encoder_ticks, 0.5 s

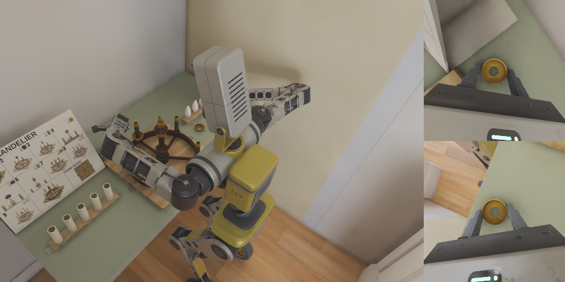R joints 100 103 -124 121 -77 79 -112, 202 -359 18, -27 39 -88, 82 58 0, 54. L joints 94 7 -127 60 -99 63 101, 616 137 18, 37 31 -88, 64 -77 0, 58. Torso joints 331. Base. Camera -284 627 1147, 36 -57 -74, -79 -61 8
3180,3224,637,3419,1169,2948,770,54,3116,2130,606,2732,924,2766,3196,58,331,0,0,2048

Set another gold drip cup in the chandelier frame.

3186,3237,676,3441,1188,2988,791,43,3144,2143,612,2770,929,2783,3204,42,331,0,0,2048
